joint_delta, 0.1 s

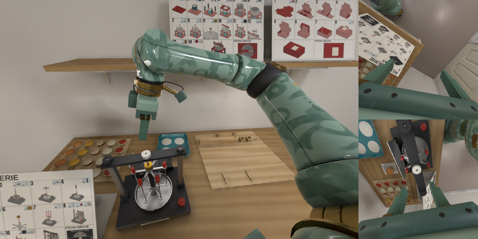R joints 109 31 -83 103 141 -104 31, 412 -57 1318, 6 26 -96, -97 23 0, 52. L joints 118 58 -93 41 145 -148 43, 450 601 1352, 0 0 -100, -1 100 0, 110. Torso joints 487. Base. Head -25 34. Camera 107 -37 1545, 76 -35 -55, -42 -91 0

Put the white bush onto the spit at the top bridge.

done
